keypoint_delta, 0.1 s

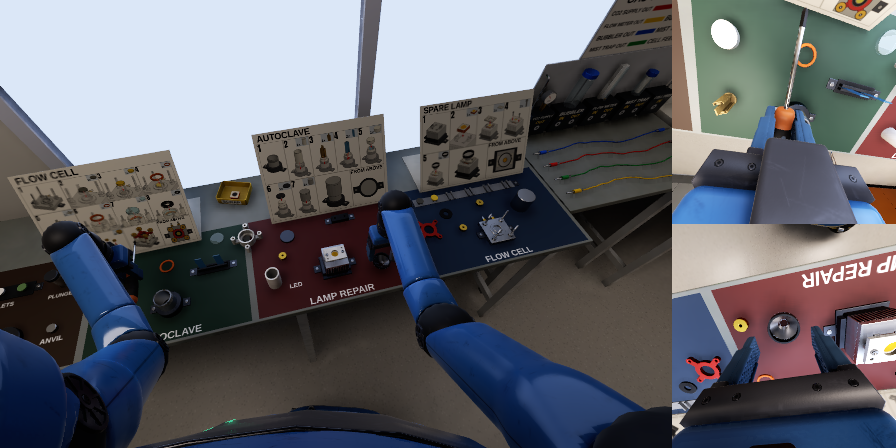R 141 829 475, 0 100 0, -97 0 -24, 73. L -541 782 376, 4 99 11, 95 -8 31, 27. Base. Camera 910, 0 82 57, 100 0 0

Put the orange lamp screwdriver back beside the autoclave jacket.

R500500500 L479519477462504487512497506 B500500500
